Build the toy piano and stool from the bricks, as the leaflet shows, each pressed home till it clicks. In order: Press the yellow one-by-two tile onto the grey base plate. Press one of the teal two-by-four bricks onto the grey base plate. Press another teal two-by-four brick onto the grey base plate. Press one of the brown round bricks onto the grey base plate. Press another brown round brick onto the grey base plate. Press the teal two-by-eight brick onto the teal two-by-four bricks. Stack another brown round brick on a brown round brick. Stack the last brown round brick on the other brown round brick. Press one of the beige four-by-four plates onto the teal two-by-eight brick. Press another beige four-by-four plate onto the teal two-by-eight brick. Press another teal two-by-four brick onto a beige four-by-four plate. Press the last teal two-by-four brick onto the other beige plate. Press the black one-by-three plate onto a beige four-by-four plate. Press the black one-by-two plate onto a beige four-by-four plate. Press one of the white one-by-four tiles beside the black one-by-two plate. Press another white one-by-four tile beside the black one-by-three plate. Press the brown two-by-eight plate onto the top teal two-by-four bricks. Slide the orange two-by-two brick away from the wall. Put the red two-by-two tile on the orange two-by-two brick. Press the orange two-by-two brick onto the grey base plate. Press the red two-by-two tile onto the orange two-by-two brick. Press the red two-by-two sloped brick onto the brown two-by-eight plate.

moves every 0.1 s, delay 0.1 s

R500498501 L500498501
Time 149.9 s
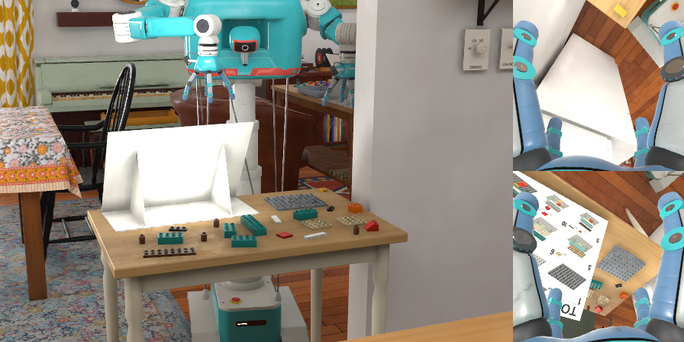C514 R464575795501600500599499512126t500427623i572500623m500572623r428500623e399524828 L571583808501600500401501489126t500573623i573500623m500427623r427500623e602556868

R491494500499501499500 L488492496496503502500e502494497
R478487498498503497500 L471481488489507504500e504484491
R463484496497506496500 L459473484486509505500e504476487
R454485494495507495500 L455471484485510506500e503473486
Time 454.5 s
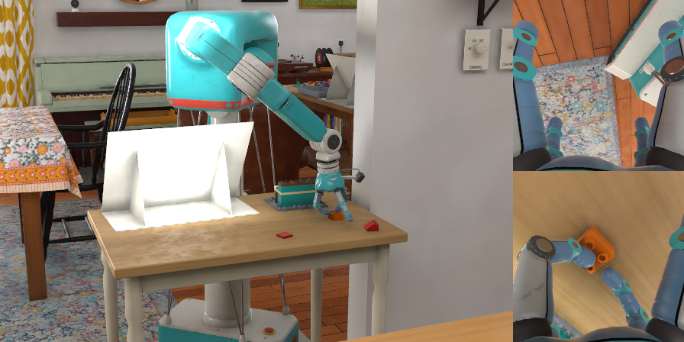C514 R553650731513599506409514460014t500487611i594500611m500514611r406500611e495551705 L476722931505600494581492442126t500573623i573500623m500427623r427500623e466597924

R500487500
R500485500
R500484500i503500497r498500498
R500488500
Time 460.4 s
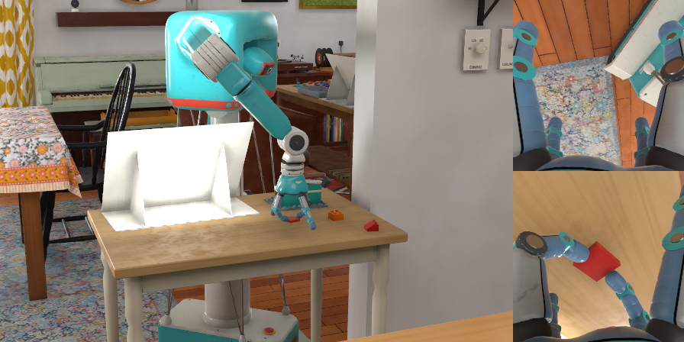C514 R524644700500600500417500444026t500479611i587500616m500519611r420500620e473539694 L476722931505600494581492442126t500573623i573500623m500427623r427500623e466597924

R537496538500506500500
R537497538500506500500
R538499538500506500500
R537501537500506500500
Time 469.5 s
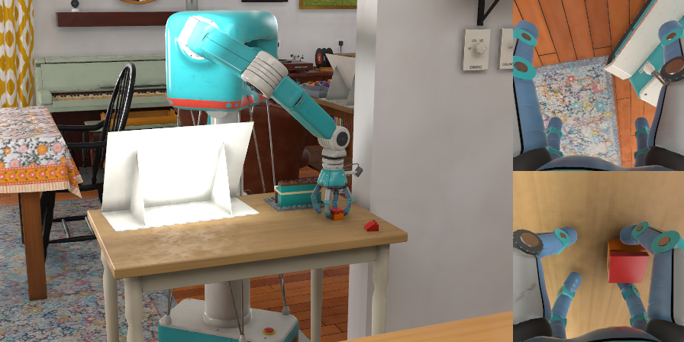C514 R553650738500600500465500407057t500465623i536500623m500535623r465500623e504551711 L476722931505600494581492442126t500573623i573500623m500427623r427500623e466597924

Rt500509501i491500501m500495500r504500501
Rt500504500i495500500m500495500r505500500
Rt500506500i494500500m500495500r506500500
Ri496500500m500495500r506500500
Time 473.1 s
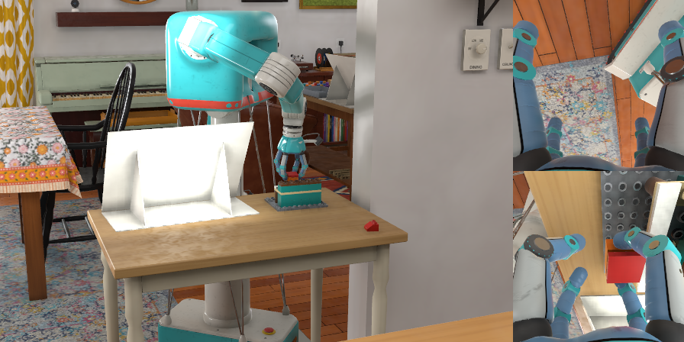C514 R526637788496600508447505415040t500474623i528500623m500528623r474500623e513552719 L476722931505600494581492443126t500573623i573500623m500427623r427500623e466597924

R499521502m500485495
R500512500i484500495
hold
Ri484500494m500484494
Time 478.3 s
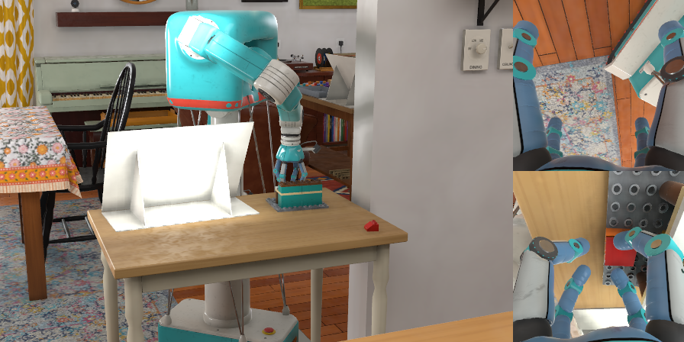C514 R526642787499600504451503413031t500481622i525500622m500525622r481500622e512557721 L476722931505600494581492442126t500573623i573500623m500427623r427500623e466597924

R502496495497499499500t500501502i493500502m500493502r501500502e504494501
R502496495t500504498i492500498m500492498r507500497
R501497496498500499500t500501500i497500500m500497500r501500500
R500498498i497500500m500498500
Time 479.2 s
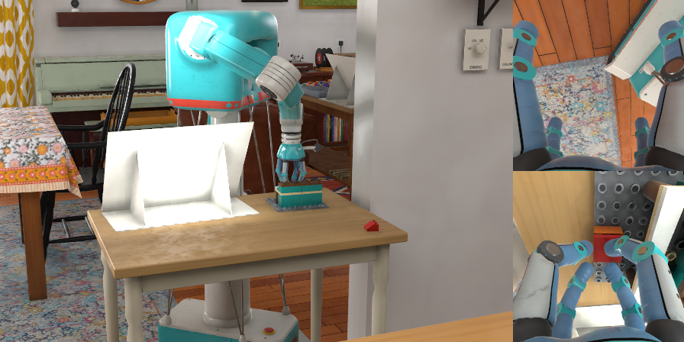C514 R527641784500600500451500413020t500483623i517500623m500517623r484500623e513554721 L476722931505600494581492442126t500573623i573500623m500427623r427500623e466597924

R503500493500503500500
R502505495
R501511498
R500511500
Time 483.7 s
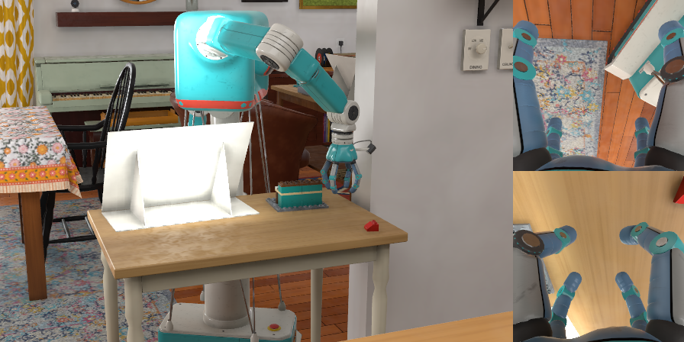C514 R560632731500600500445500416058t500464623i535500624m500536623r464500623e513533701 L456722928506600495592492461126t500573623i573500623m500427623r427500623e448597920

R534508462499506500500
R533509465499505500500
R531510470500505499500
R524511477
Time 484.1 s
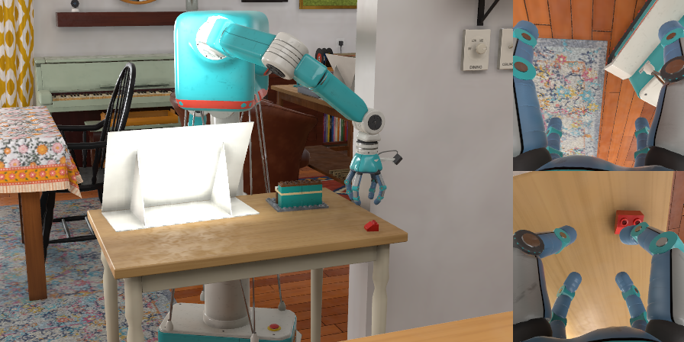C514 R575636715499600500439500421058t500464623i535500624m500536623r464500623e517539704 L456722928506600495592492461126t500573623i573500623m500427623r427500623e448597920

R517510484499502499500
R509506492
hold
R500499500500500500500
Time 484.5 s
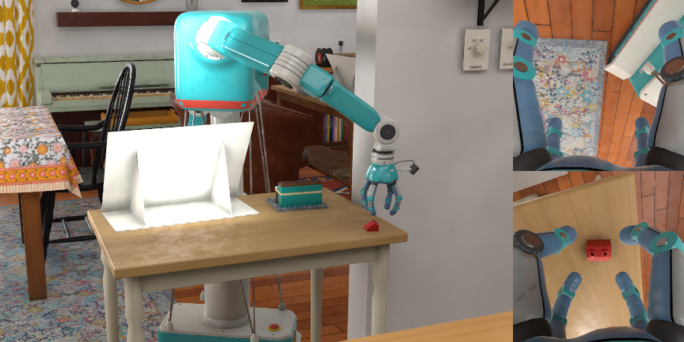C514 R582640708500600500436500423058t500464623i535500624m500536623r464500623e522546709 L456722928506600495592492461126t500573623i573500623m500427623r427500623e448597920

hold
hold
R500514501
R501527501500499500500
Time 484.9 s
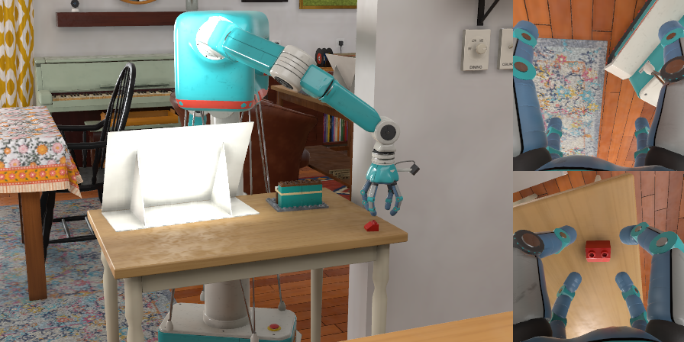C514 R583640708500600500436500423058t500464623i535500624m500536623r464500623e522547710 L456722928506600495592492461126t500573623i573500623m500427623r427500623e448597920

R500524501
R500513500
R500506500
R500503500
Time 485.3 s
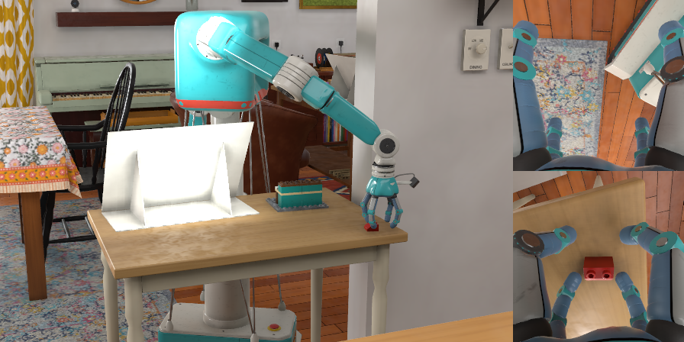C514 R583650708500600500436500423058t500464623i535500624m500536623r464500623e524554714 L456722928506600495592492461126t500573623i573500623m500427623r427500623e448597920

hold
hold
Rt500505500i495500500m500496500r504500500
R500499500t500506500i494500500m500495500r505500500
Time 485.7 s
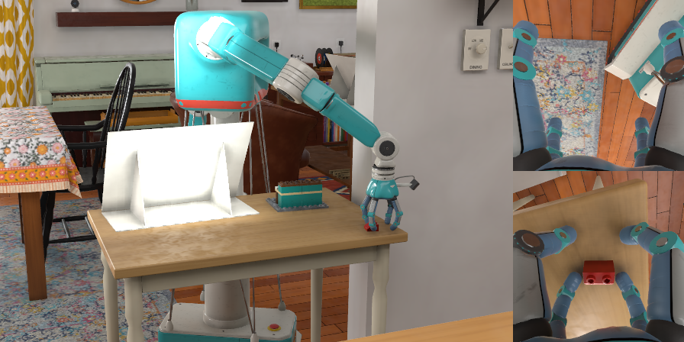C514 R583651708500600500436500423058t500464623i535500624m500536623r464500623e524555715 L456722928506600495592492461126t500573623i573500623m500427623r427500623e448597920

Rt500506500m500495500r505500500
Rt500506500i494500500m500495500r505500500
Rm500495500r505500500
Rt500502499i498500499m500498499r502500499
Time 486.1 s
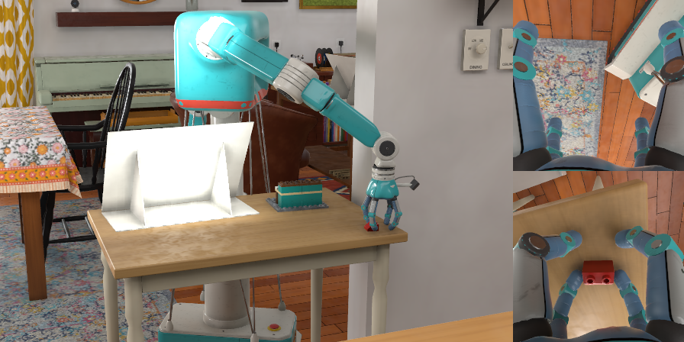C514 R583651708500600500436500423047t500471623i529500624m500531623r469500623e524555715 L456722928506600495592492461126t500573623i573500623m500427623r427500623e448597920

Rt500504498i493500497m500493498r507500498
Rt500507497i489500496m500488496r512500496
Rt500509496i486500494m500484494r516500494
R499497500t500508497i488500495m500483494r516500494
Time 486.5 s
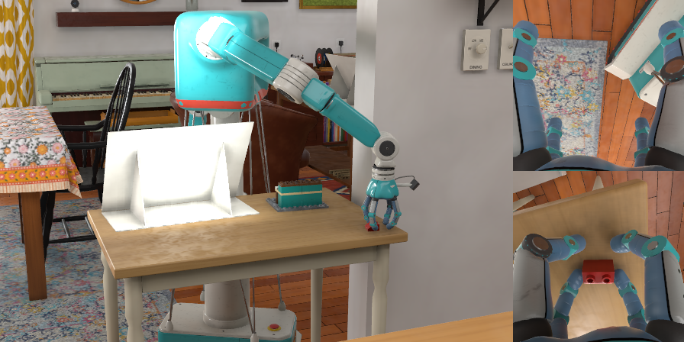C514 R583651708500600500436500423039t500476622i522500621m500529623r471500623e524555715 L456722928506600495592492461126t500573623i573500623m500427623r427500623e448597920

R499494500t500503499i494500498m500485495r514500495
R500491500t500492504i512500505m500498501r502500501
R500489500
R500485500r503500501
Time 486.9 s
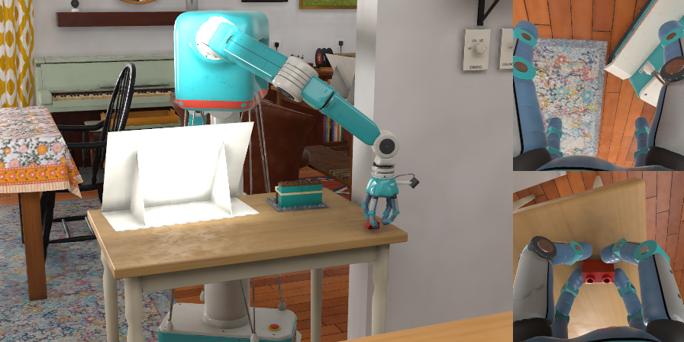C514 R583649708500600500436500423034t500481620i514500619m500528623r472500623e524554714 L456722928506600495592492461126t500573623i573500623m500427623r427500623e448597920

R500482500m500496500r505500500
R500487501m500495499
Rm500494499r506500499
Rm500493498
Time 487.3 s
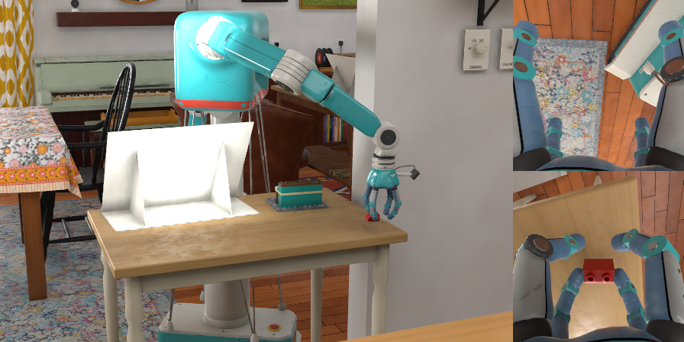C514 R583643708500600500436500423042t500474623i526500623m500530624r471500624e523549711 L456722928506600495592492461126t500573623i573500623m500427623r427500623e448597920

Rr507500498
R498497502m500492498
R490491510500499500500m500492497r508500497
R479485520500498500500e490475484
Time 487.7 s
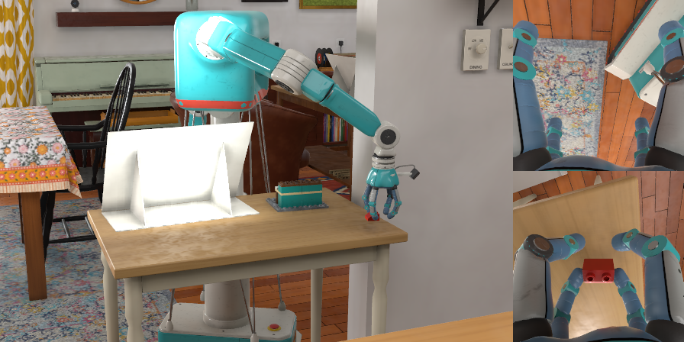C514 R583643708500600500436500423042t500474623i526500623m500529624r471500624e523549711 L456722928506600495592492461126t500573623i573500623m500427623r427500623e448597920

R470483529500498499500m500491497r508500497e485471481
R465484535500497499500r509500497e484474483
R463485537501497500500m500491497
R463486537501497500500m500490497
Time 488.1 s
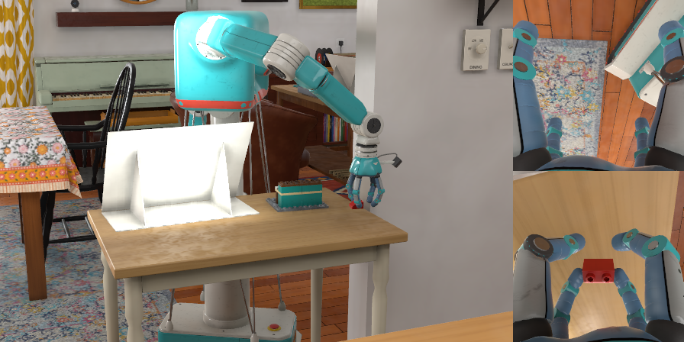C514 R571637720501600500439500421041t500474623i526500623m500529624r472500624e517538704 L456722928506600495592492461126t500573623i573500623m500427623r427500623e448597920

R463487537500497500500r510500497
R462489538500497500500
R463489538501497500500m500489496r510500496
R463490538501497500500r511500496
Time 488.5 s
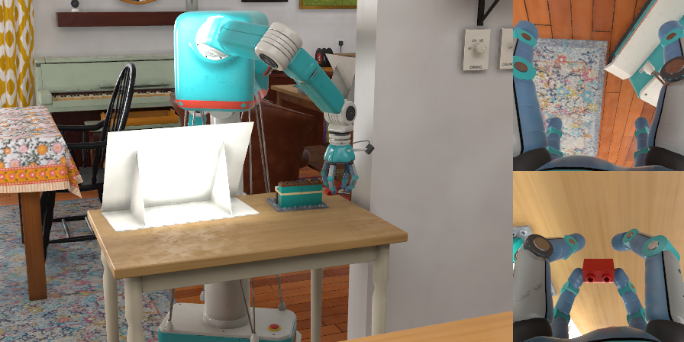C514 R556632736502600500443501418041t500474623i526500623m500528624r472500624e512532700 L456722928506600495592492461126t500573623i573500623m500427623r427500623e448597920

R462491537501498500500m500488496
R463492537501498500500e503503502
R468493533500497500500m500488496r512500496
R473496528
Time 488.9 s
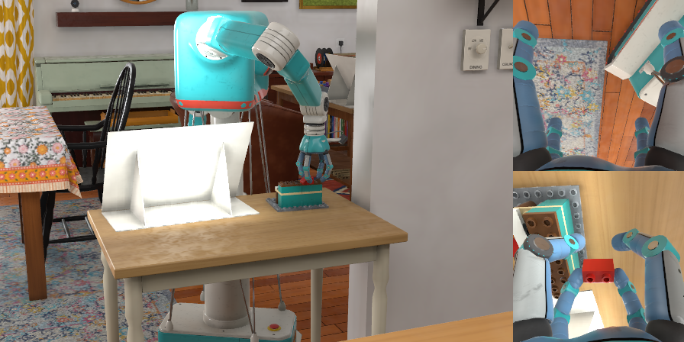C514 R540628752502600501446502416041t500474623i526500623m500528623r472500623e511532699 L456722928506600495592492461126t500573623i573500623m500427623r427500623e448597920

R480500520501499500500m500487496r513500496
R486502513501499500500
R493502507
Rm500486496r514500496
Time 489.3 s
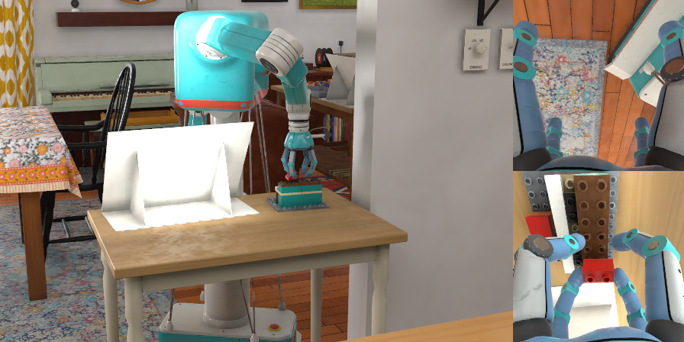C514 R531628761502600501448503415041t500474623i526500623m500528623r472500623e513536701 L456722928506600495592492461126t500573623i573500623m500427623r427500623e448597920

hold
Rr514500495
Rm500485495r515500495
hold
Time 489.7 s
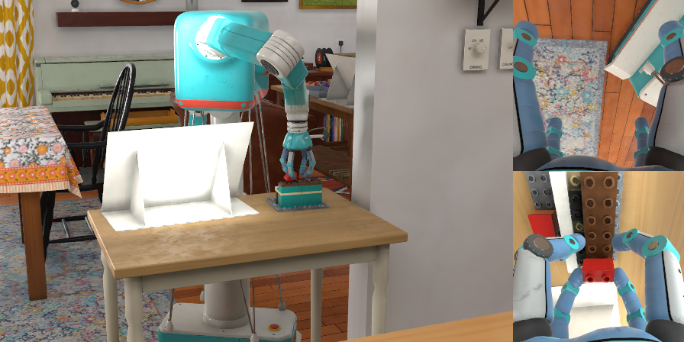C514 R530628762502600501448503414041t500474623i526500623m500528624r472500624e514537701 L456722928506600495592492461126t500573623i573500623m500427623r427500623e448597920

R500501500499500501500
R500504499498500503500
R500505499498501503500m500484494r516500494
R500504500
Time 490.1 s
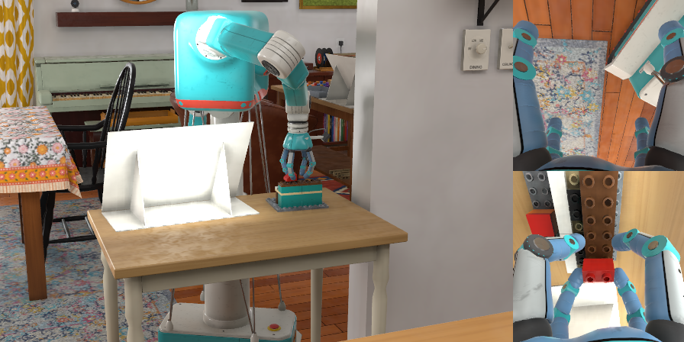C514 R530629762500600500448500414041t500474623i526500623m500528624r472500624e515537702 L456722928506600495592492461126t500573623i573500623m500427623r427500623e448597920

R499503500500500501500
Rr517500494
Rm500484494
Rm500483494
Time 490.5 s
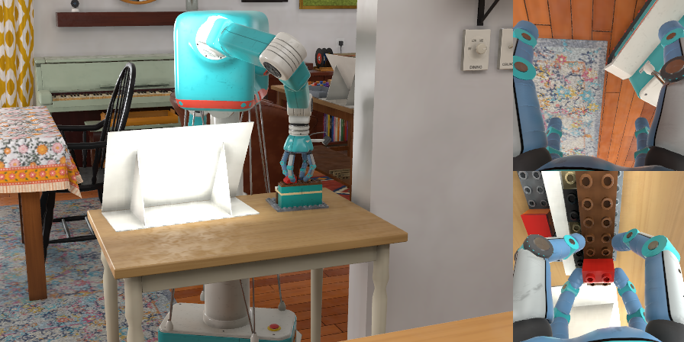C514 R530631762498600499448499415040t500474623i526500623m500528623r472500623e515538703 L456722928506600495592492461126t500573623i573500623m500427623r427500623e448597920

hold
R500502500r518500494
R500506500
R499508500
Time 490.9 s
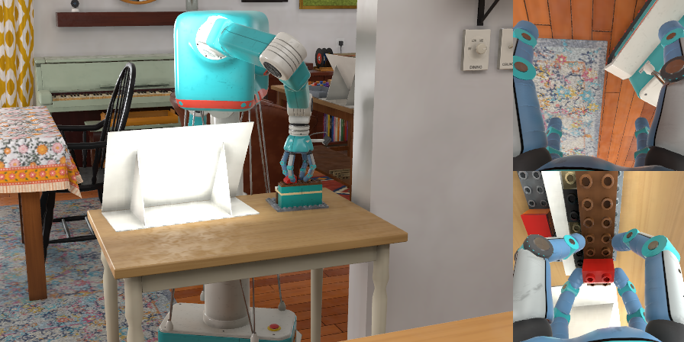C514 R530631762498600499448499415040t500474623i526500623m500528623r472500623e515539703 L456722928506600495592492461126t500573623i573500623m500427623r427500623e448597920

R499508500m500482493
R500505500r518500494
R500502500r518500494
R500500500
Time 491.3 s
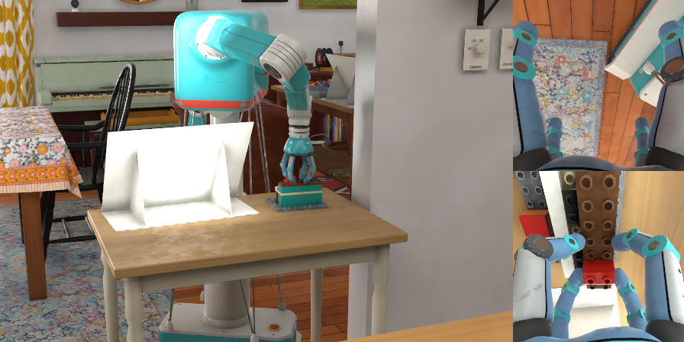C514 R530632762498600499448498415041t500474623i526500623m500528623r473500623e516540703 L456722928506600495592492461126t500573623i573500623m500427623r427500623e448597920

Rm500481494r519500494
hold
hold
Rt500491500i509500501m500490496r510500496
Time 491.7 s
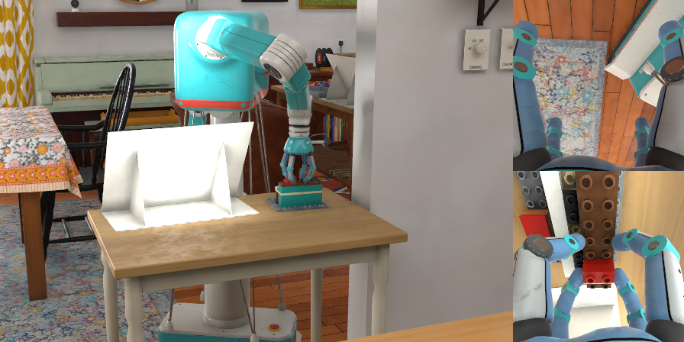C514 R530632762498600499448498415041t500474623i526500623m500528623r473500623e516539703 L456722928506600495592492461126t500573623i573500623m500427623r427500623e448597920

Ri509500500m500491496r508500496
Rm500493496r507500496
Rm500494497r506500497
Rm500495498r505500498
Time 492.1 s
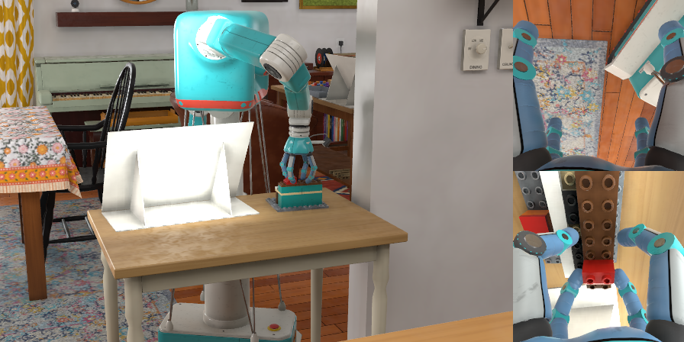C514 R530632762498600499448498415049t500466623i533500623m500528622r472500622e516540703 L456722928506600495592492461126t500573623i573500623m500427623r427500623e448597920

Rm500496498r504500498
R499498500m500497499r502500499
R499494500m500498499r501500499
R500490500m500499500r501500500
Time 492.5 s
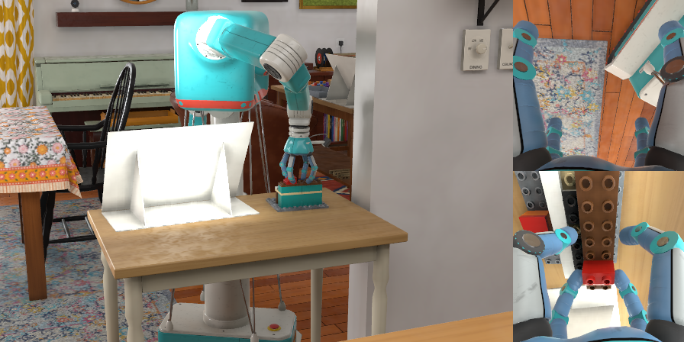C514 R530632762498600499448499415051t500465623i535500623m500529621r471500621e515540703 L456722928506600495592492461126t500573623i573500623m500427623r427500623e448597920

R500486500m500500501r499500500e500490499
R500485500m500501500e500488498
R500485500m500501500r498500500e500487498
R500488500m500503501r497500501e498492497
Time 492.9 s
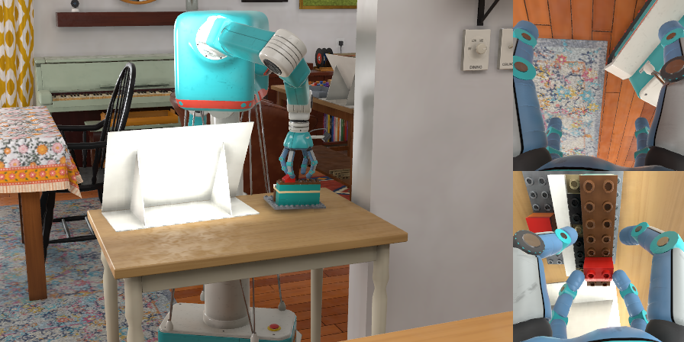C514 R530628762499600499448499415052t500465623i535500623m500530622r470500622e515536702 L456722928506600495592492461126t500573623i573500623m500427623r427500623e448597920

R500493500m500504501r496500501e498497498
Rm500504501e500499500
hold
Rr498500501
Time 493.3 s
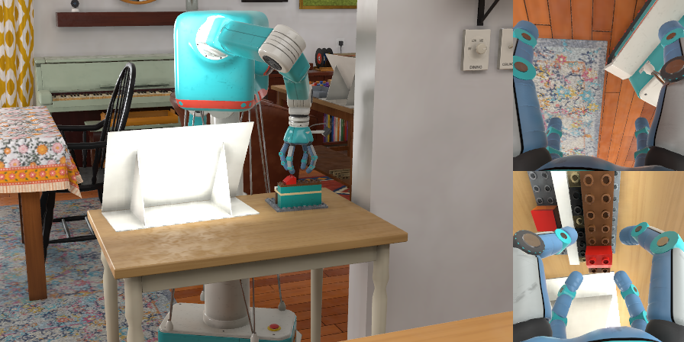C514 R530624762498600500448499415055t500465623i535500623m500533623r466500622e515534702 L456722928506600495592492461126t500573623i573500623m500427623r427500623e448597920

R499499500500502500500t500505500i495500500m500495500r504500501
R499499500500506500500m500495500
R498500499500510500500t500505500m500495500r505500500
R498500499500511499500t500505500i495500500m500495500r506500500
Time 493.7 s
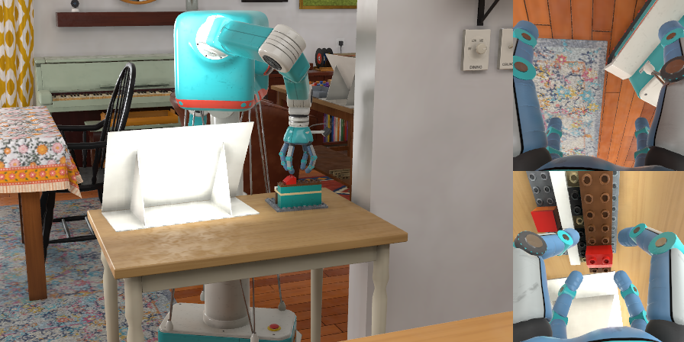C514 R530625762498600500445499417050t500468623i532500623m500532623r468500623e515534702 L456722928506600495592492461126t500573623i573500623m500427623r427500623e449597920

R498499499500510499500t500505500i496500500m500495500r506500500
R497499500500510500500t500505500i496500500m500495500r506500500
R497499500500510500500t500505500i496500500m500495500r506500500
R498499500500510500500t500505500i496500500m500495500r506500500
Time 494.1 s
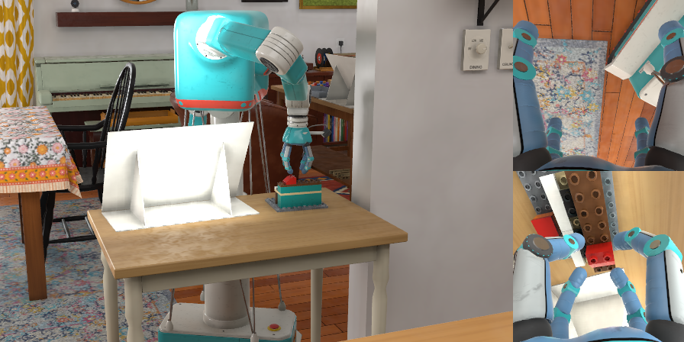C514 R529625761499600500432499426039t500474623i527500623m500526623r474500623e513535701 L456722928506600495592492461126t500573623i573500623m500427623r427500623e449597920

R498499499500510500500t500505500i496500500m500495500r506500500
R498500499500510499500t500505500i496500500m500495500r506500500
R497500499500510499500t500505500i496500500m500495500r506500500
R497499500500510500500t500505500i496500500m500495500r506500500
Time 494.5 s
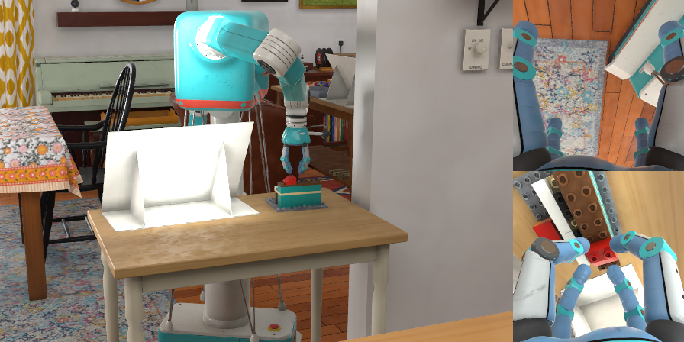C514 R528625761499600500422500438028t500480623i523500623m500521623r480500624e511536700 L456722928506600495592492461126t500573623i573500623m500427623r427500623e449597920

R498499500500510500500t500505500i495500500m500495500r506500499
R498499499500510500500t500505500i495500500m500495500r506500499
R498499499500510500500t500505500i495500500m500495500r506500500
R497500499500511500500t500505500i495500500m500495500r505500500e499501500
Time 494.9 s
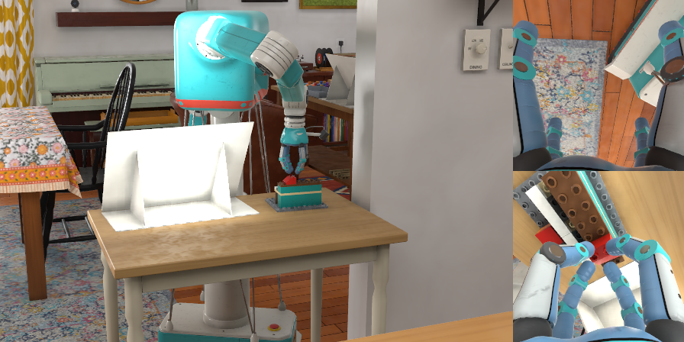C514 R527625761499600500413500450016t500486623i518500623m500516623r487500623e510537699 L456722928506600495592492461126t500573623i573500623m500427623r427500623e449597920

R497500500500511500500t500505500i495500500m500494500r505500500
R498499500500510499500t500505500i495500500m500494500r506500500
R498499499500510499500t500505500i495500500m500494500r506500500
R497499499500510500500t500506500i495500500m500494500
